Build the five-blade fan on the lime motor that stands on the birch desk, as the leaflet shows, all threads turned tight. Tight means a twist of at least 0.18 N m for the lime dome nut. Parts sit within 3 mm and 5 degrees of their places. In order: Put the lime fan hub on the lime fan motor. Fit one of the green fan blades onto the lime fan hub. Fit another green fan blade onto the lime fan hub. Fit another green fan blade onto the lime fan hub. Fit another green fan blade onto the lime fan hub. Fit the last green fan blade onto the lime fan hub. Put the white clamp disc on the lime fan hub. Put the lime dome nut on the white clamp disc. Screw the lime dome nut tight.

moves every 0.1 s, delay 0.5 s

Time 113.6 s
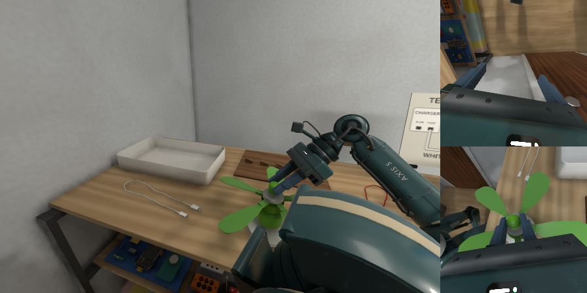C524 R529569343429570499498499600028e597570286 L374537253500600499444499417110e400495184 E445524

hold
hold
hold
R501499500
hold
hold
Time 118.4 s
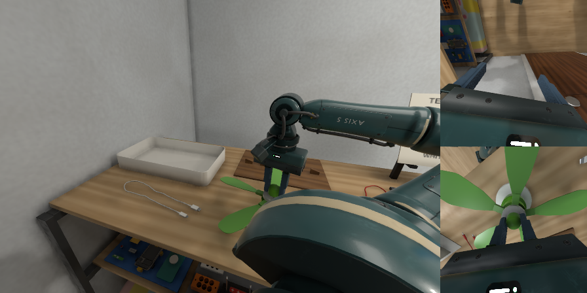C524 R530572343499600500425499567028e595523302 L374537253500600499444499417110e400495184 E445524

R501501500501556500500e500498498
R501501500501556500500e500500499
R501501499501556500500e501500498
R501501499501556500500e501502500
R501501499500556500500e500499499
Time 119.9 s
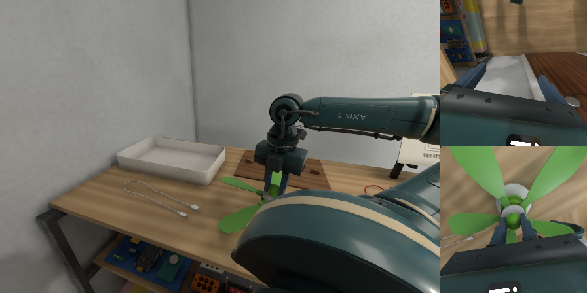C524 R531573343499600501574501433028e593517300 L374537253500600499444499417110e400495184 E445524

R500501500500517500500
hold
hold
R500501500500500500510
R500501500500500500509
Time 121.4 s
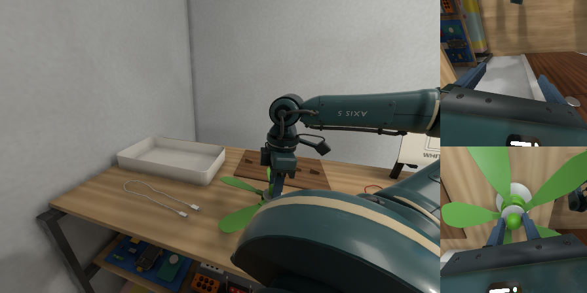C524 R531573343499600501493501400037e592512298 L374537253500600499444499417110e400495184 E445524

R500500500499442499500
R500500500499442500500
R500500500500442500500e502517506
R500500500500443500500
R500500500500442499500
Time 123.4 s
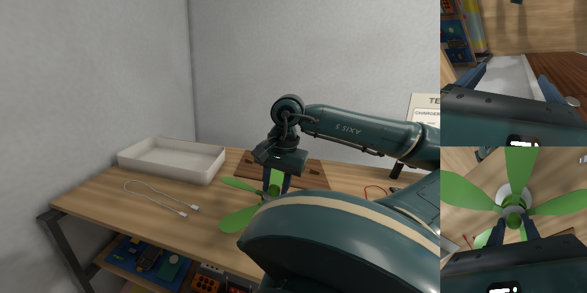C524 R531573343499600501413498549037e596533306 L374537253500600499444499417110e400495184 E445524

hold
hold
R500500500500500500500
R500500500500500500463
hold
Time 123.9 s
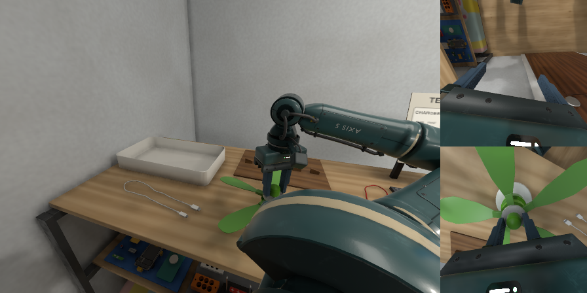C524 R530573343499600501404499472037e596533306 L374536253500600499444499417110e400495184 E445524

hold
hold
R500500500500502500500
R500500500500512500500
R501500500500525500500
R501500500500540500500
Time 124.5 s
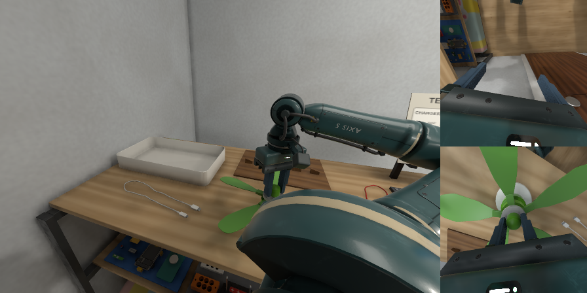C524 R530573343499600501406499467030e596532306 L374537253500600499444499417110e400495184 E445524

R501500500500552500500
R501500500500557500500
R501500500500558500500
R501500500501559500500
R501500500501559501500
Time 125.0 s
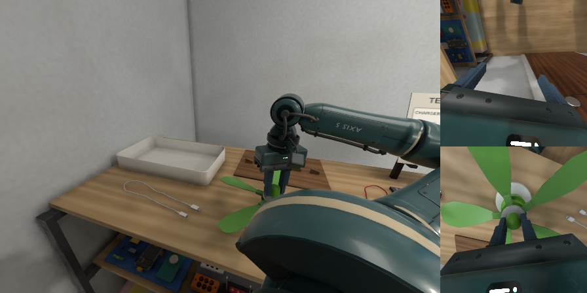C524 R530573343499600501402499479029e596530305 L374537253500600499444499417110e400495184 E445524

R501500500501559501500
R501500500501559500500e498493497
R501500500501559500500e501502500
R500500500501559501500e501502499
R500500499501558501500e499498498
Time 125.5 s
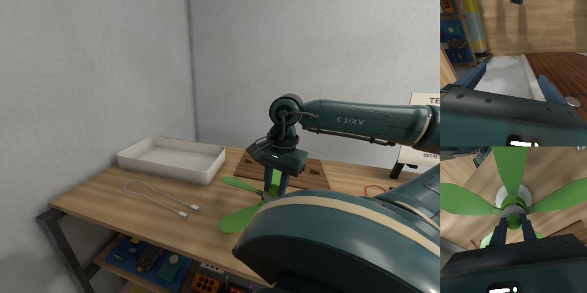C524 R530573343499600501437499578029e594521302 L374537253500600499444499417110e400495184 E445524

R500500499501558500500e500497498
R500500499500558500500e501502501
R500500499500559500500e501499499
R500500499501558500500e501502500
R500499499501558500500e500498498
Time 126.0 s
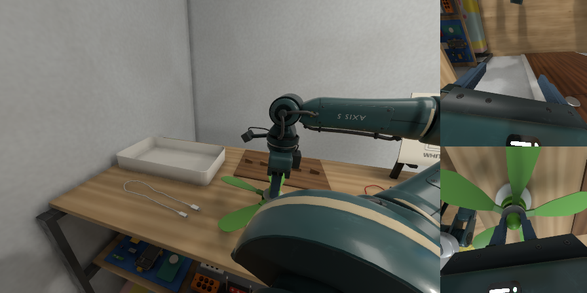C524 R530573343499600501540500591029e593517300 L374537253500600499444499417110e400495184 E445524

R500500499500559501500e500500499
R499500499500558501500e500500500
R499500499500558501500e501502500
R499500499501558501500e501503500
R499499499501558501500e500500499
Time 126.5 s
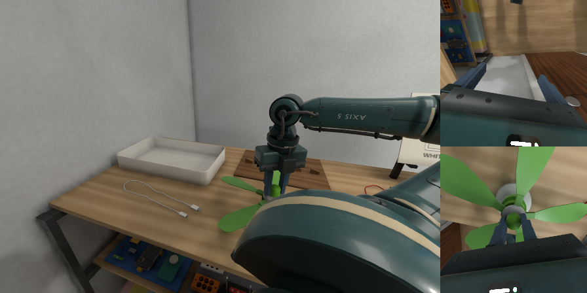C524 R531573343499600501600501507029e593517300 L374537253500600499444499417110e400495184 E445524

R499499499501556501500
R499499499501546501500e496488494
R499499499501533501500
R499500500500518501500
hold
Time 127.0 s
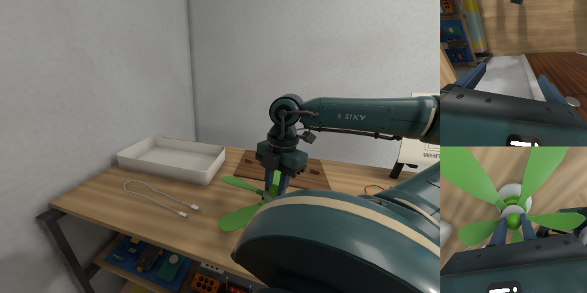C524 R531573343500600501551501414029e593517300 L374537253500600499444499417110e400495184 E445524

hold
R499499499501500500510
R499499499501500500508
hold
hold
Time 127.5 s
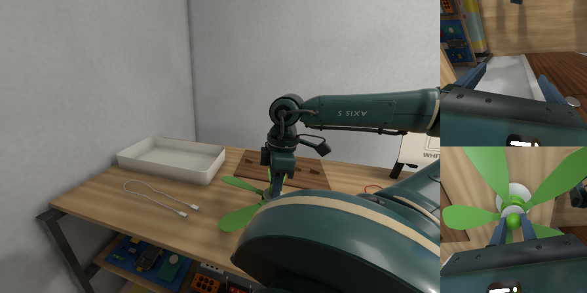C524 R531573343499600500480500402029e592512298 L374536253500600499444499417110e400495184 E445524

R500500501500497500500
R500500500500487500500
R500500500500475500500
R500501500499460500500
R500500500499448500500e506520509
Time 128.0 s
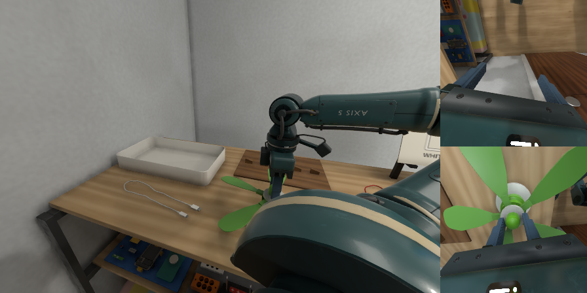C524 R531573342499600501479501402037e592512298 L374537253500600499444499417110e400495184 E445524

R500500500500443499500
R500500500500442499500
R500500500500443499500e504519507
R500500500500442500500
R500501500500442500500
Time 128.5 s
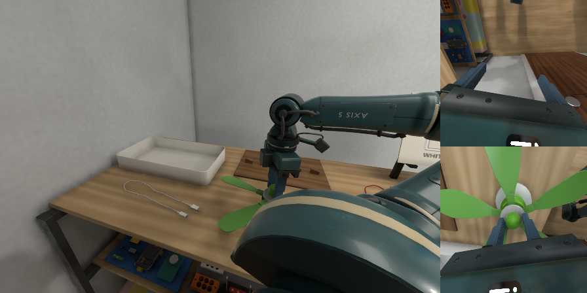C524 R530573343499600501516501401037e593515299 L374537253500600499444499417110e400495184 E445524

R500500500500442499500e501515507
R500500500499442499500
R500500500499442500500
R500500500500442500500e500504501
R501500500500442499500
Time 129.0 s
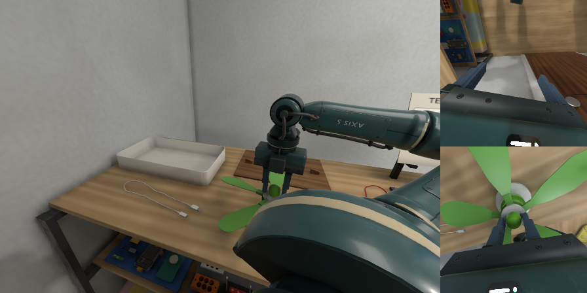C524 R531573342499600501595501468037e595526303 L374537253500600499444499417110e400495184 E445524

R500500500500442499500e500501501
R500500501500442500500e500499499
R500500500500442500500
R500500500500442500500e500497498
R500500500499442499500
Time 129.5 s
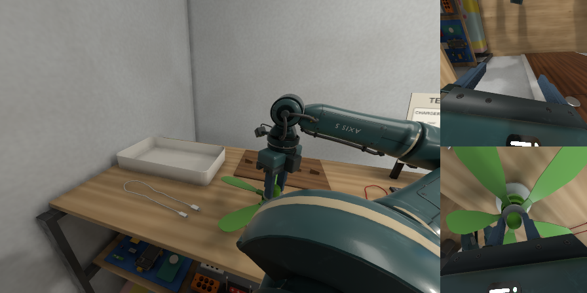C524 R530573342499600501572500569037e596532306 L374537253500600499444499417110e400495184 E445524

R500500500499443499500e500499501
R500500500500442500500
R500500500500442500500e500502500
R500500500500442500500e499497499
R500500500500444499500
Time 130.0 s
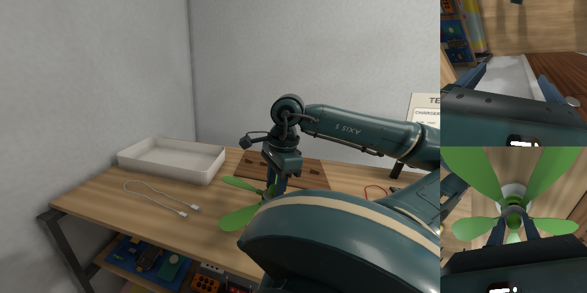C524 R531573343499600501482499598037e596532306 L374537253500600499444499417110e400495184 E445524

R500500500500454499500
R500500500500466500500e500495497
R500500500500482500500
hold
hold
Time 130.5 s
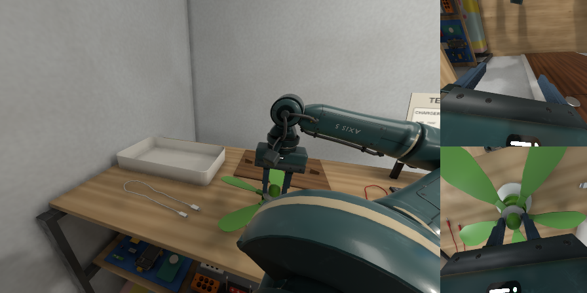C524 R531573343499600501402499520037e596532306 L374537253500600499444499417110e400495184 E445524

hold
R500500500500500500463
hold
hold
hold
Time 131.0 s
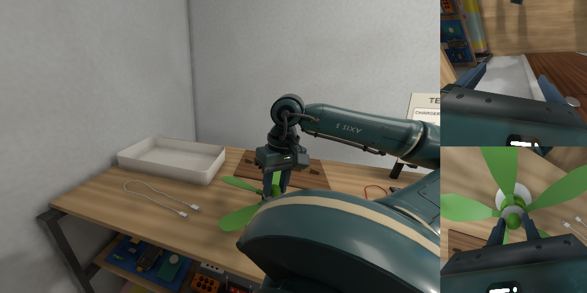C524 R531573343499600501405499468037e596531305 L374537253500600499444499417110e400495184 E445524

R500500500500502500500
R500500500500512500500
R500500500500525500500
R500500500500540500500
R500500500500552501500
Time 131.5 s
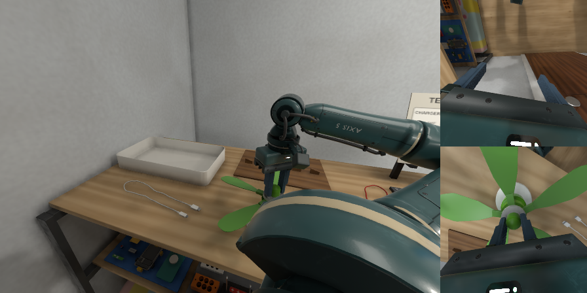C524 R531573343499600501405500468029e596532305 L374537253500600499444499417110e400495184 E445524

R500500500500557501500
R500500500500558501500
R500500500500558501500
R500500500501558501500
R500500500501558501500e496484493
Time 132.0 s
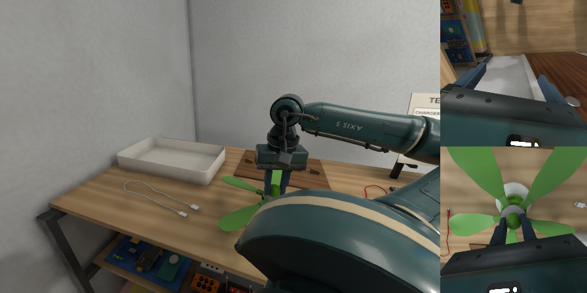C524 R531573343499600501401499514029e595529304 L374537253500600499444499417110e400495184 E445524

R500500500501558500500e499495498
R500500499501558500500e499497498
R500500499501558501500e501500497
R500500499501558501500e501502499
R500500499501558500500e501501500
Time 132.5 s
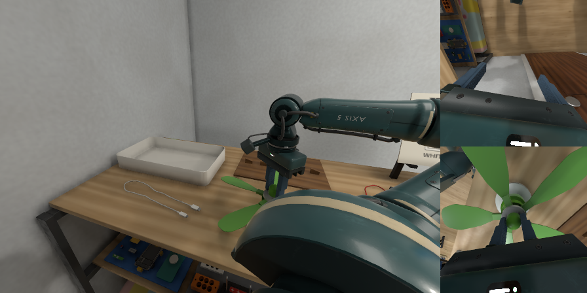C524 R531573343499600501466499594029e594519301 L374537253500600499444499417110e400495184 E445524

R500500499500558500500e501502501
R500500499500558500500e500499499
R500500499501558500500e500500499
R500500499501558500500e500498498
R500500499500558501500e500501500
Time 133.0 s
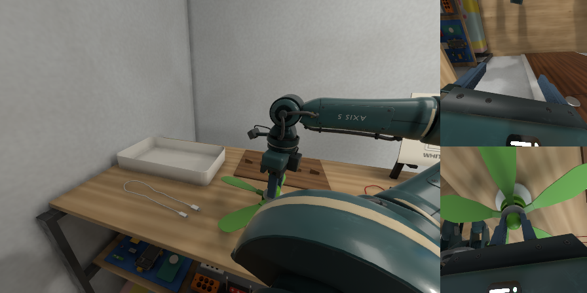C524 R531573343499600501568500573029e593517300 L374537253500600499444499417110e400495184 E445524

R499500499500558501500e499497499
R499500499500558501500e500500500
R499500499500558501500e501501500
R499500499501559501500e501503500
R499500499501556501500
